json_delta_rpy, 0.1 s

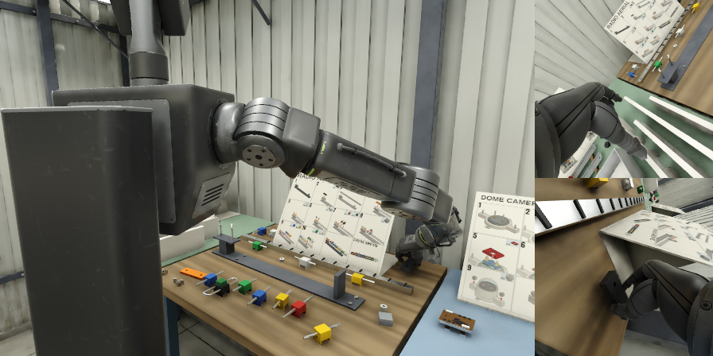R 549 -523 31, 46 -20 -87, 39 92 0, 14, tips 13 20 104, 13 57 105, 5 37 57, -8 34 51, -18 34 46. L 513 299 234, -1 0 -100, -71 71 1, 60, tips 13 11 103, 13 -88 104, 5 -37 62, -8 -34 55, -18 -32 50. Base. Camera -438 -373 454, 94 29 -17, 30 -96 -1

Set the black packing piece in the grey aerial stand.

{"right": {"position": {"x": -1.3, "y": -1.5, "z": 21.3}, "grip": 0.00}, "left": {"grip": 0.74}}
